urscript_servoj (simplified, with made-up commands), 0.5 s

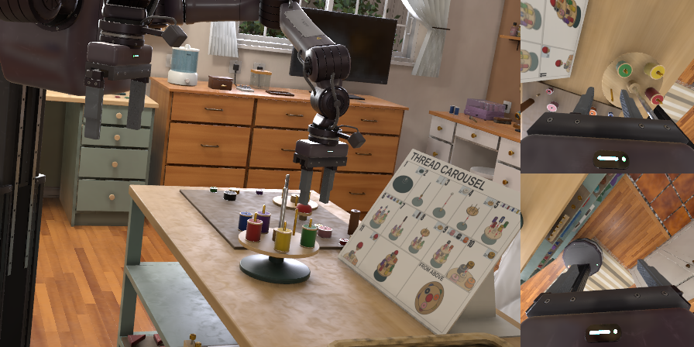R joints 6 126 -1 128 -69 31 132, 367 -353 340, -1 0 -100, 0 -100 0, 110. L joints 101 27 -118 83 -68 12 -67, 559 173 160, -1 0 -100, -54 -84 0, 48. Torso joints 822. Base. Camera 914 -1335 542, -30 93 -22, 94 33 13
right: servoj([0.1067, 2.2037, -0.0195, 2.2318, -1.2060, 0.5481, 2.2976])
right: rq_move(0)
left: servoj([1.7690, 0.4653, -2.0680, 1.4435, -1.1930, 0.2122, -1.1623])
left: rq_move(143)
set_torso([0.822])
set_base([0.000, 0.000, 0.0000])

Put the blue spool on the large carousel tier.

right: servoj([0.1054, 2.2027, -0.0216, 2.2289, -1.2053, 0.5477, 2.2953])
left: servoj([1.8155, 0.8015, -2.1646, 1.8329, -1.1386, 0.0475, -1.3685])
set_base([0.000, 0.000, -0.0002])
